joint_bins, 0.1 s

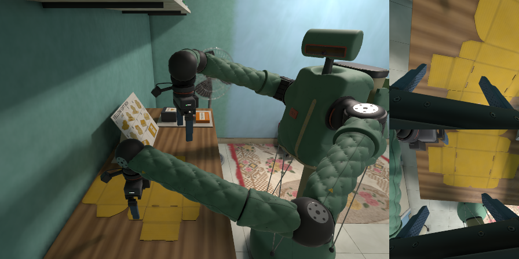R joints 109 11 -89 83 107 -97 73, 773 154 355, 0 0 -100, 0 -100 0, 110. L joints 77 32 -64 75 81 -100 24, 949 203 134, -2 -15 -99, -27 -95 15, 110. Torso joints 578. Base. Camera 939 815 689, -26 -86 -44, -96 29 0

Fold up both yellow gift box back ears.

128 128 128 128 128 128 128 255 130 125 125 126 127 126 128 255 129 128 128 128
